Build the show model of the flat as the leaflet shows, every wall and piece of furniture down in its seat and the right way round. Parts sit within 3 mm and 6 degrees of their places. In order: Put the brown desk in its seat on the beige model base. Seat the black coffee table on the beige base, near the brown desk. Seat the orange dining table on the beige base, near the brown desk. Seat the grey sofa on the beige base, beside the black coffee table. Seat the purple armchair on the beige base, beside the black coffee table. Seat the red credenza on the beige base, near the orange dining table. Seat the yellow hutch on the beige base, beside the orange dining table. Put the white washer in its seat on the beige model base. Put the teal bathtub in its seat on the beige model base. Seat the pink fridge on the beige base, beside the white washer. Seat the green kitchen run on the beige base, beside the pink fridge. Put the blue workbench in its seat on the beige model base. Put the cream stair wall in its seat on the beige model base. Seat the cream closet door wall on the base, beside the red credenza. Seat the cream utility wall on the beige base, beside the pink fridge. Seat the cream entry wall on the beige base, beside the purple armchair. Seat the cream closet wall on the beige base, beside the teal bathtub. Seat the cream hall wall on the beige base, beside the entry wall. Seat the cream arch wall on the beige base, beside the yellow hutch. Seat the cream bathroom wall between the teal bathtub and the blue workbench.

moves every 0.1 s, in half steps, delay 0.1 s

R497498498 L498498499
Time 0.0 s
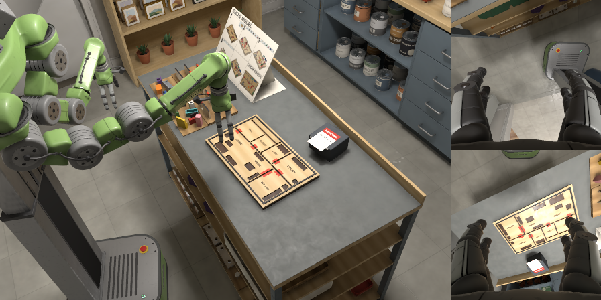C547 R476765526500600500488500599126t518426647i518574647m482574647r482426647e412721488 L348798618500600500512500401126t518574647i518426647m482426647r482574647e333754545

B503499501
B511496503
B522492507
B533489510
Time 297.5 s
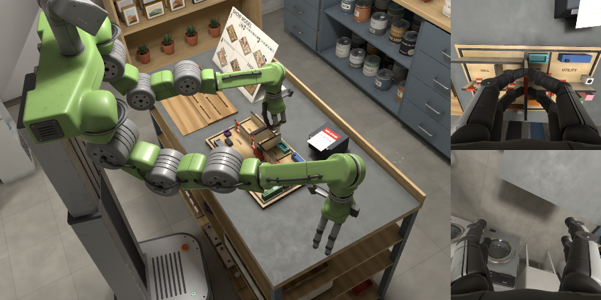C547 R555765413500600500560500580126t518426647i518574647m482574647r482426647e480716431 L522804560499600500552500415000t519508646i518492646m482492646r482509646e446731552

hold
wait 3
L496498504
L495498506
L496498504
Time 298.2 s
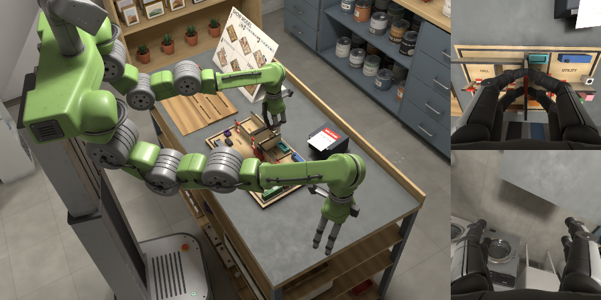C547 R555765413500600500560500580126t518426647i518574647m482574647r482426647e480716431 L522804560500600500552500414000t519508646i518492646m482492646r482509646e446732552

hold
hold
hold
B497495500
B491483500
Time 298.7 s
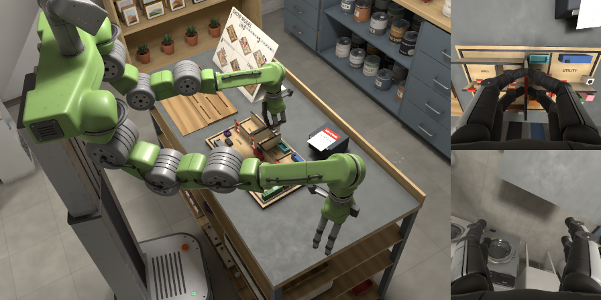C547 R555765413500600500560500580126t518426647i518574647m482574647r482426647e480716431 L522804561500600500552500414000t519508646i518492646m482492646r482509646e446732552

B484470501
B479459501
B476453500
B475451499
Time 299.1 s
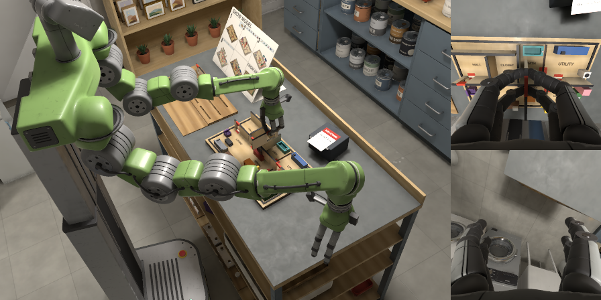C547 R552765403500600500560500580126t518426647i518574647m482574647r482426647e477716419 L519804551500600499552499415000t519508646i518492646m482492646r482509646e442732540

B476454500
B481463500
B487476500
B494490500
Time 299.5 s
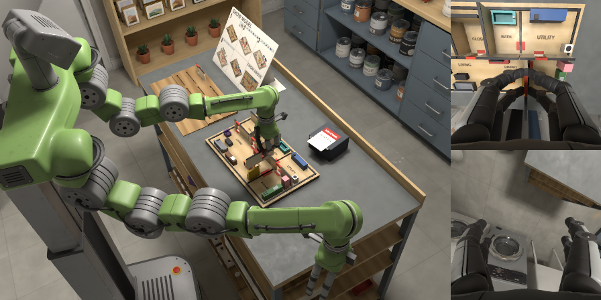C547 R546766378500600501560499580126t518426647i518574647m482574647r482426647e472716398 L513803526500600501552501414000t519508646i518492646m482492646r482509646e437732519

hold
hold
hold
hold
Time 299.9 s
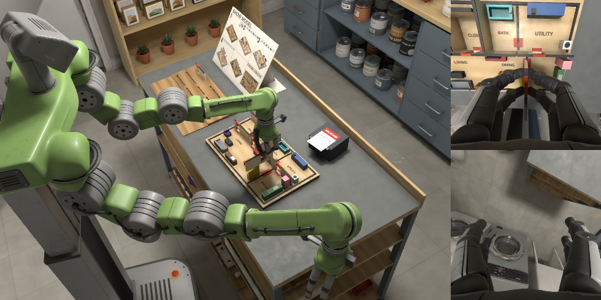C547 R546765379500600500560500580126t518426647i518574647m482574647r482426647e471716396 L513804526500600500552500415000t519508646i518492646m482492646r482509646e436732517

hold
hold
hold
Lt500486493i499518491m499518491r499480490
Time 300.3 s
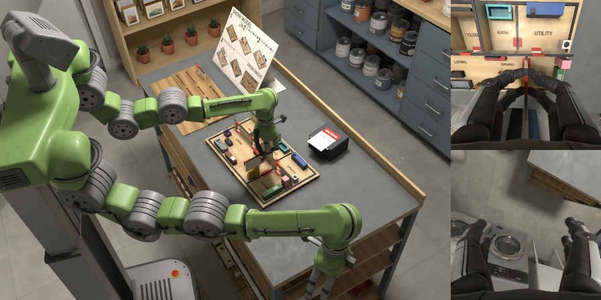C547 R545765377500600501560499580126t518426647i518574647m482574647r482426647e471716395 L513803525500600500552500414000t519508646i518492646m482492646r482509646e436732516

hold
hold
L497506500
L496512499
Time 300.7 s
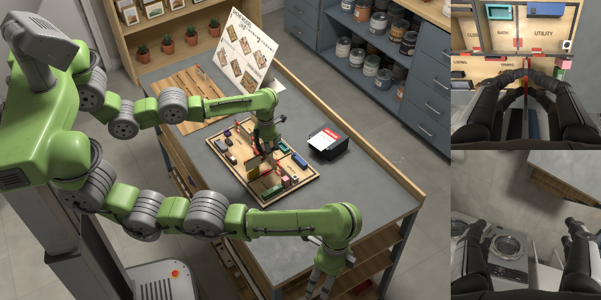C547 R546765378500600500560500580126t518426647i518574647m482574647r482426647e471716395 L513804526500600500552500414000t519508646i518492646m482492646r482509646e436732516

L496514499
L496512502
L497510503
L497506503
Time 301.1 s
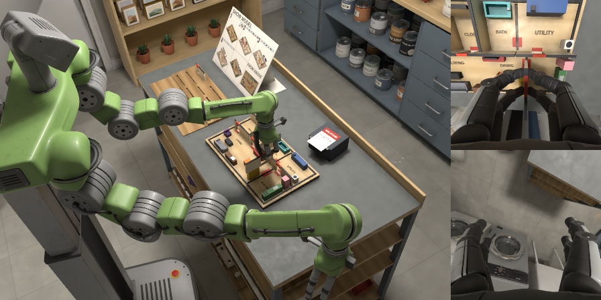C547 R545765377500600501560500580126t518426647i518574647m482574647r482426647e471716395 L513807525500600500552500414000t519508646i518492646m482492646r482509646e436733516

hold
hold
hold
hold
hold
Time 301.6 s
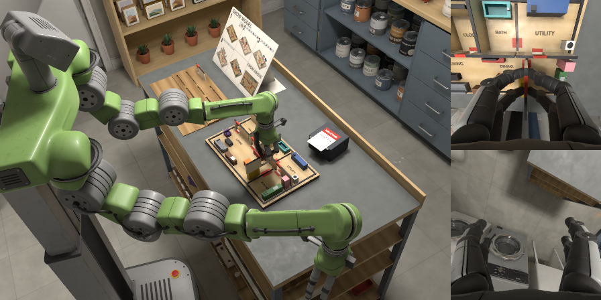C547 R545765377500600500560500580126t518426647i518574647m482574647r482426647e471716395 L513808525500600500552500414000t519508646i518492646m482492646r482509646e436733516

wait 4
L496498499
hold
hold
Li499518491m499518491r499481490
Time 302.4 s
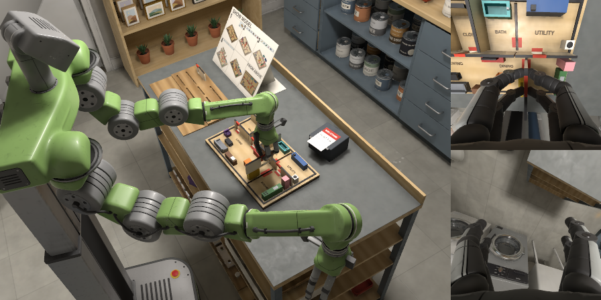C547 R545765377500600500560500580126t518426647i518574647m482574647r482426647e471716395 L513808525500600500552500414000t519508646i518492646m482492646r482509646e436733516

Li499518491m499518491r499481490
L497500500i499518491m499518491r499480490e506490500
L497506500i499518491m499518491r499481490
L499514501i499518491m499518491r499481490
L499528501499502499500i499518491m499518491r499481490
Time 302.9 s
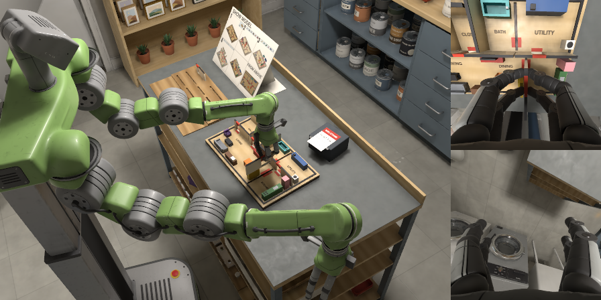C547 R545765377500600500560500580126t518426647i518574647m482574647r482426647e471715395 L513809525500600500552500414000t519508646i518492646m482492646r482509646e437732516

L499536501i499518491m499518491r499481490
L496540502i499518491m499518491r499481490
L496534502t501486493i499518491m499518491r499481490
L496524502i499518491m499518491r499481490
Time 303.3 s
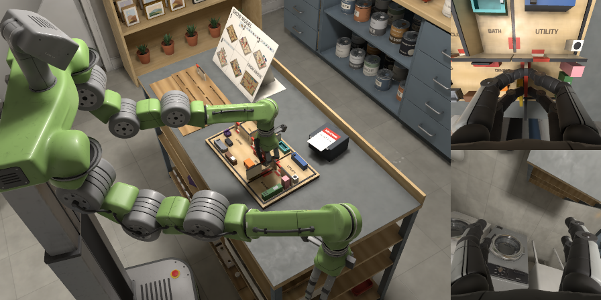C547 R545765377500600500560500580126t518426647i518574647m482574647r482426647e471716395 L513817525500600499551499414000t519508646i518492646m482492646r482509646e438735516

L497514500i499518491m499518491r499481490
L496504499502500494500i499518491m499518491r499481490
L493500499504500493500i499518491m499518491r499481490
L494502500i499518491m499518491r499481490
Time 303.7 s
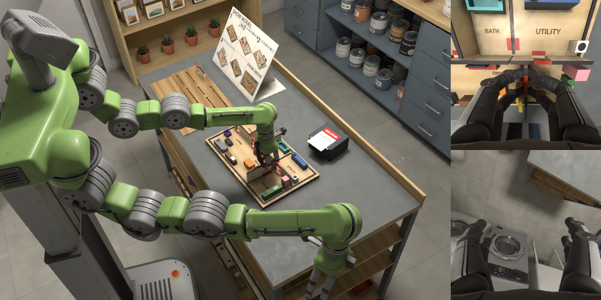C547 R546765377500600500560500580126t518426647i518574647m482574647r482426647e471716395 L513820525502600500551499414000t519508646i518492646m482492646r482509646e437737516

L497504500i499518491m499518491r499481490
L497504500i499518491m499518491r499481490
L497504500i499518491m499518492r499481490
L494502500
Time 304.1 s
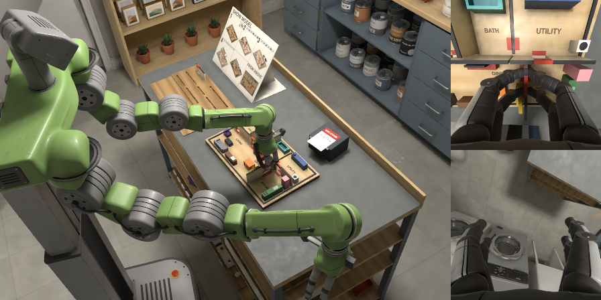C547 R545765377500600500560500580126t518426647i518574647m482574647r482426647e471716395 L513821525503600501551499414000t519508646i518492646m482492646r482509646e436739516

L493502499
L494502500499500501500
L497504503497500503500
L497508503499500504500
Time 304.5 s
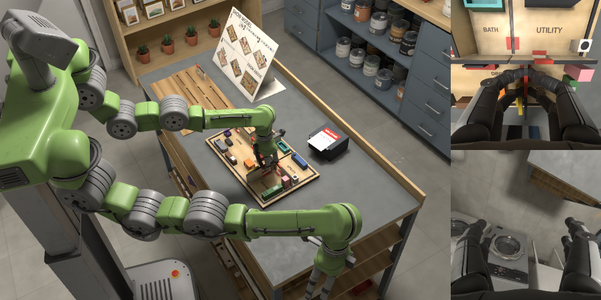C547 R545765377500600500560500580126t518426647i518574647m482574647r482426647e471716395 L513821525502600501551499414000t519508646i518492646m482492647r482509646e436739516

L500508503499500504500
L499504501
hold
hold
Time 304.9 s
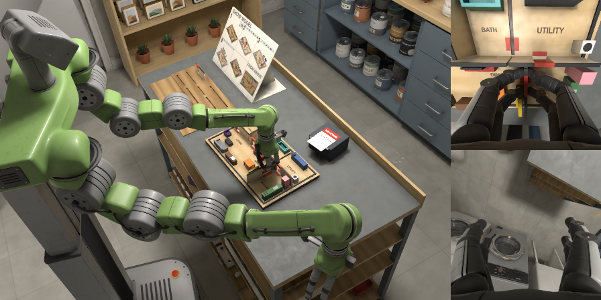C547 R545765377500600500560500580126t518426647i518574647m482574647r482426647e471716395 L513822525500600500551500414000t519508646i518491646m482492647r482509646e439738516

L496502502t500493497i500509496m499510496r500490496
L496504502t500499500i500501500m500501500r500499500e501508501
Lt500501500i500499500m500499500r500501500
L496502502t500502500i500499500m500499500r500501500
L496498502t500502499i500498499m500498499r500502499
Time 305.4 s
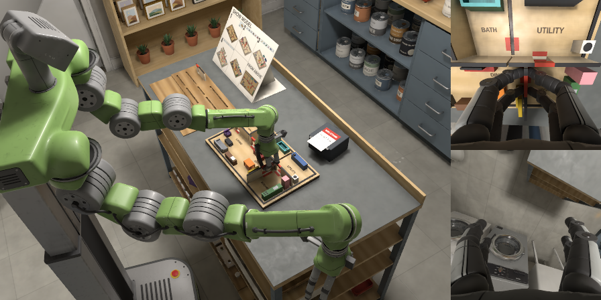C547 R545765377500600501560500580126t518426647i518574647m482574647r482426647e471716395 L513823525500600500551500414003t519509646i518490647m482491647r482510647e439739516

L496494502t500502500i500498500m500498500r500502500
L496484502t500505500i500495500m500493500r500506500
L495472503m500494500r500505500
L485462516500506500500t499504500
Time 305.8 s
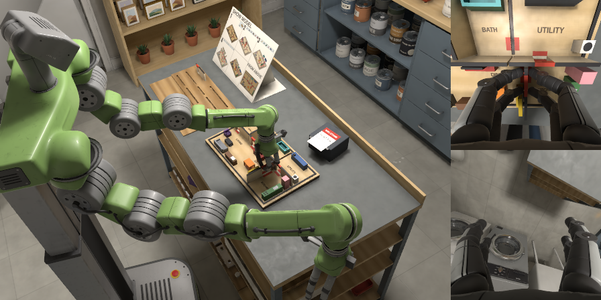C547 R546765378500600500560500580126t518426647i518574647m482574647r482426647e471716395 L513822525500600500551500414009t519512646i518487646m482487647r482513646e438738516

L475456534500514500500i500498500r500501500
L458462562500524500500
L442472587499534501500
L431484602499540501500
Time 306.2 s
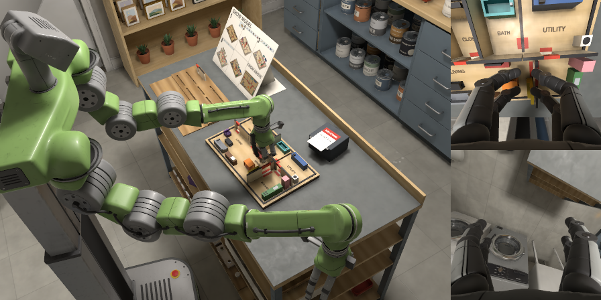C547 R545765377500600501560500580126t518426647i518574647m482574647r482426647e471716395 L509814532501600500542500409017t518516646i518484646m482483647r482516646e433737519

L427490606500544500500
L426496608500544500500
L429498608501544501500
L430498606501544501500
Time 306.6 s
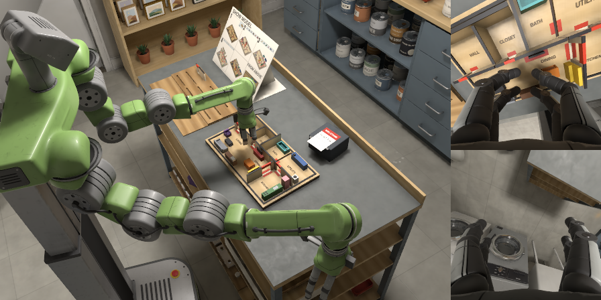C547 R545765378500600500560500580126t518426647i518574647m482574647r482426647e471716395 L494811554501600499513499401017t518516646i518484646m482483647r482516646e421740527

L427498606501544501500
L427498609501544501500
L429498608501546501500
L428498605500546500500
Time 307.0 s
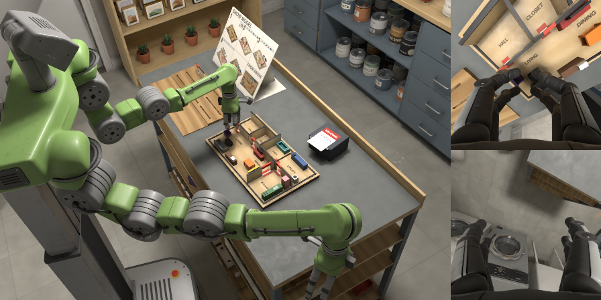C547 R545765378500600501560500580126t518426647i518574647m482574647r482426647e471716395 L479811577500600500481500402017t518516646i518484646m482483647r482516646e414742535

L427498606500544500500
L427498606501544501500
L430496606503544500500
L430498606503544500500
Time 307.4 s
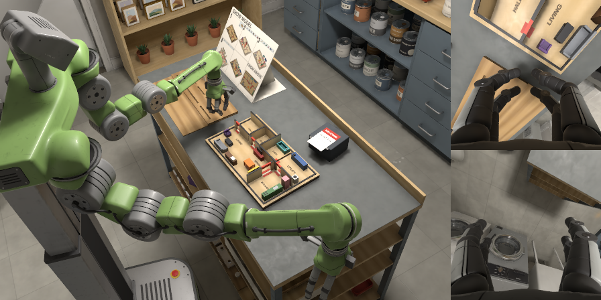C547 R545765378500600500560500580126t518426647i518574647m482574647r482426647e471716395 L464811600500600499450499413017t518516646i518484646m482483647r482516646e410743545

L428498605501544501500
L431498599501542501500
L438500592501540499500
L448504577501534499500
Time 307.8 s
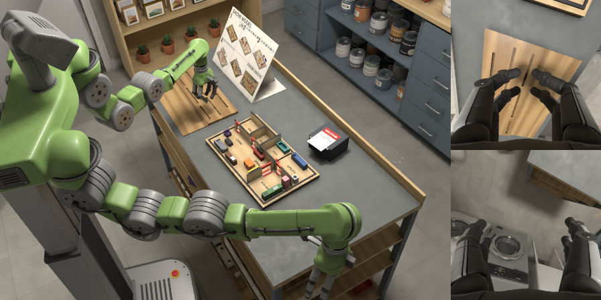C547 R545765378500600500560500580126t518426647i518574647m482574647r482426647e471716395 L449811622500600499425499434017t518516646i518484646m482483647r482516646e407742558

L456504565503528500500
L467508546503520500500
L479508530503514500500
L488508513
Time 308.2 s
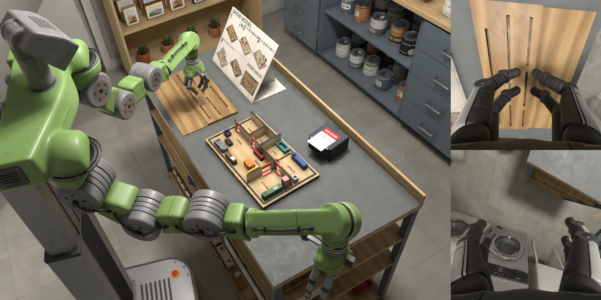C547 R545765378500600500560500580126t518426647i518574647m482574647r482426647e471716395 L440812637500600499413500451017t518516646i518484646m482483647r482516646e405739569

L495504506
L497502500500500500500
hold
hold
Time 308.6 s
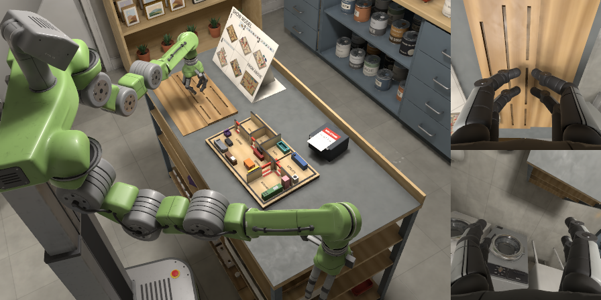C547 R545765378500600500560500580126t518426647i518574647m482574647r482426647e471716395 L439814639500600500412500453017t518516646i518484646m482483647r482516646e405739570

hold
hold
L498498496
L500498494
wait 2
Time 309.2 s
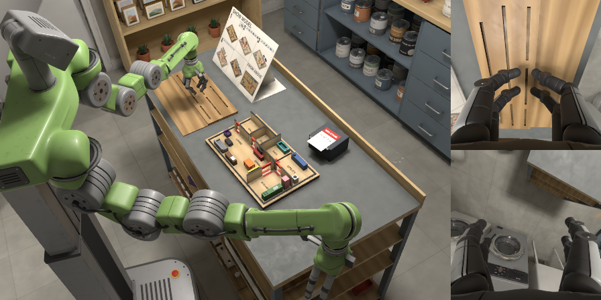C547 R545765378500600500560500580126t518426647i518574647m482574647r482426647e471716395 L439814639500600500412500453017t518516646i518484646m482483647r482516646e405739570

hold
B500502500
B502510500
L499498499 B506522500
B509534500
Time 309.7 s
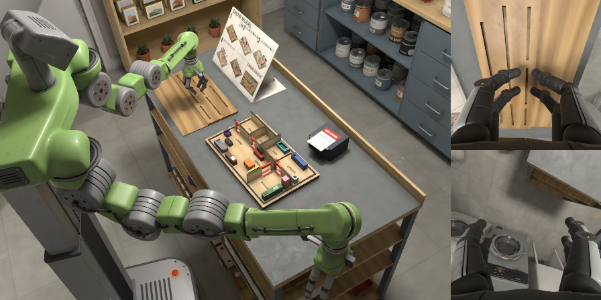C547 R545765378500600501560499580126t518426647i518574647m482574647r482426647e471716397 L439813639500600500412500453017t518516646i518484646m482483647r482516646e405739572

B512544500
B513552501
B514556501
B514556501
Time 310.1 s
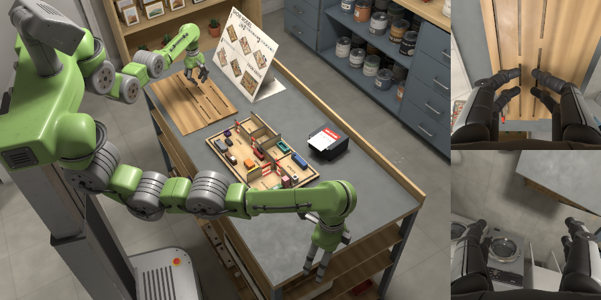C547 R546765397500600501560500580126t518426647i518574647m482574647r482426647e472716415 L440814658500600500412500453017t518516646i518484646m482483647r482516646e406738590

B513552500
B512547500
B510539500
B508529501
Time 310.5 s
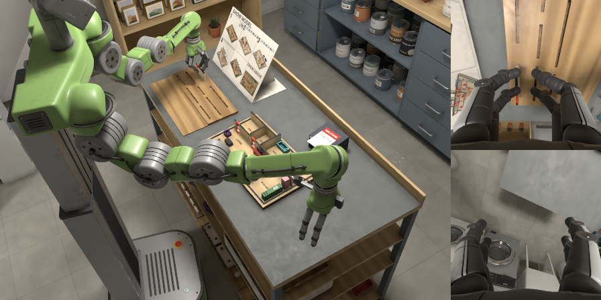C547 R546765422500600500560500580126t518426647i518574647m482574647r482426647e472716438 L439814683500600499412500453017t518516646i518484646m482483647r482516646e406739613

B504517501
hold
hold
hold
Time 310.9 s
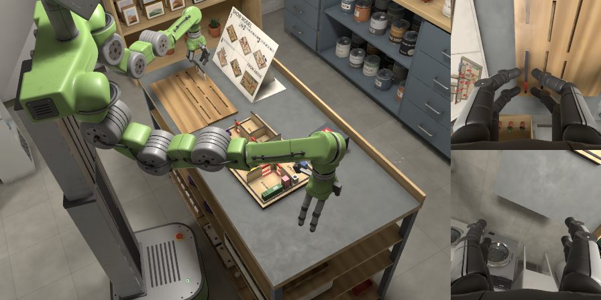C547 R547765431500600500560500580126t518426647i518574647m482574647r482426647e472716447 L440815692500600499412500453017t518516646i518484646m482483647r482516646e406739621

hold
hold
hold
hold
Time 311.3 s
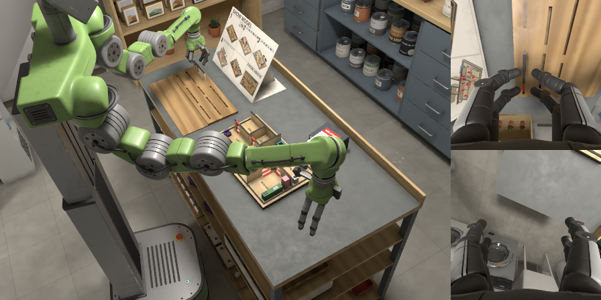C547 R547765429500600501560499580126t518426647i518574647m482574647r482426647e472716447 L439813689500600500412500453017t518516646i518484646m482483647r482516646e406739621

hold
hold
hold
L493502505e504482514
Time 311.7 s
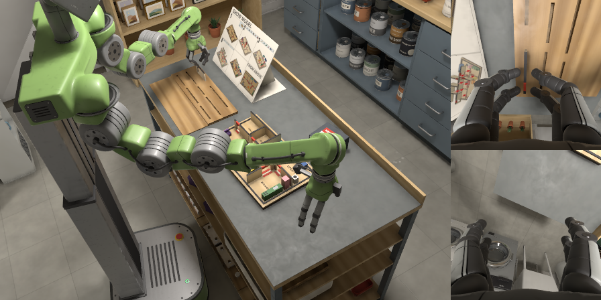C547 R547765431500600500560500580126t518426647i518574647m482574647r482426647e472716447 L439814691500600500412500453017t518516646i518484646m482483647r482516646e406739622

L488512519
L486516528
L487520526500502500500
L491514519
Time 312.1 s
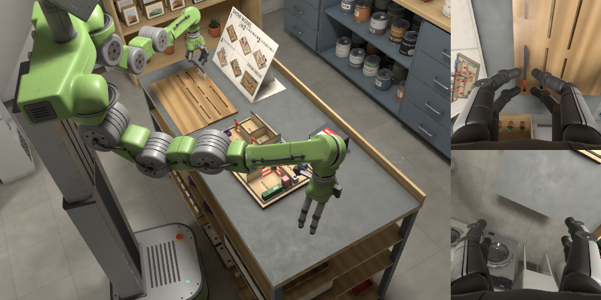C547 R547765430500600500560500580126t518426647i518574647m482574647r482426647e472715447 L438816694500600499412500453017t518516646i518484646m482483647r482516646e406735626

L495506506
hold
hold
hold
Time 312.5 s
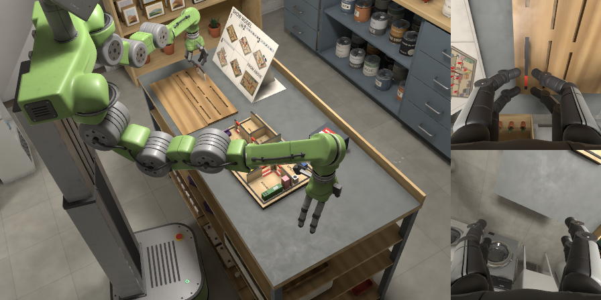C547 R547765430500600500560500580126t518426647i518574647m482574647r482426647e472715447 L437819697500600499411500454017t518516646i518484646m482483647r482516646e407734629

hold
hold
R497498500
hold
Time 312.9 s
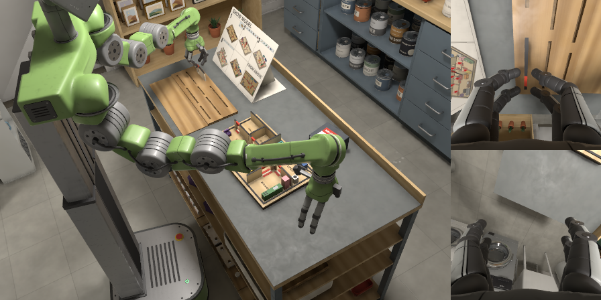C547 R547765430500600500560500580126t518426647i518574647m482574647r482426647e472715447 L437818697500600500411500454017t518516646i518484646m482483647r482516646e407734629

L496498499
hold
hold
hold
L501502493
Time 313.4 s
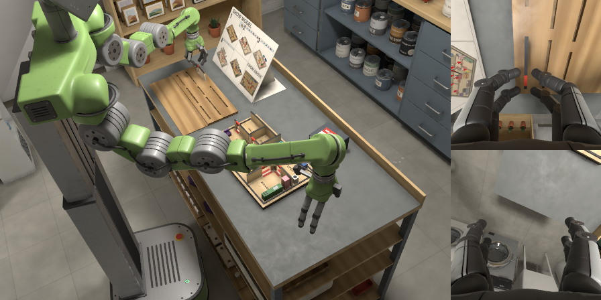C547 R547765430500600500560500580126t518426647i518574647m482574647r482426647e472715447 L437819697500600500411500454017t518516646i518484646m482483647r482516646e406734629

L505506486
L507514480
L509518478
L505518483500498500500
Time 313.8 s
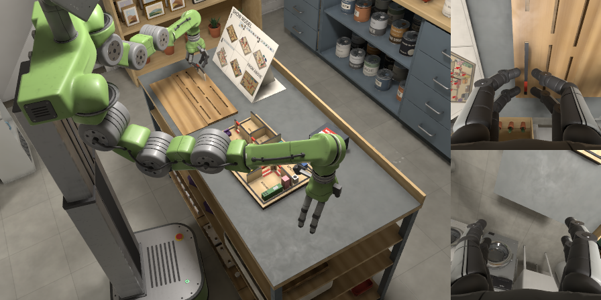C547 R547765430500600500560500580126t518426647i518574647m482574647r482426647e472715447 L438821694500600500411500454017t518516646i518484646m482483647r482516646e407736627

L501514490
L498510496
L500504497
hold
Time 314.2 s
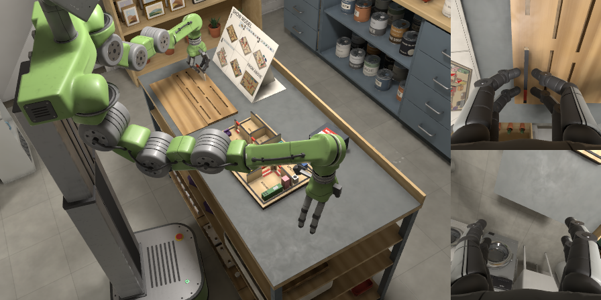C547 R547765430500600500560500580126t518426647i518574647m482574647r482426647e472715447 L439824693500600500412500453017t518516646i518484646m482483647r482516646e407738626

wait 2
Lt500496500i500504500m500505500r500496500
L497498497
Lt500496500i500504500m500505500r500496500
Lt500496500i500505500m500506499r500496500
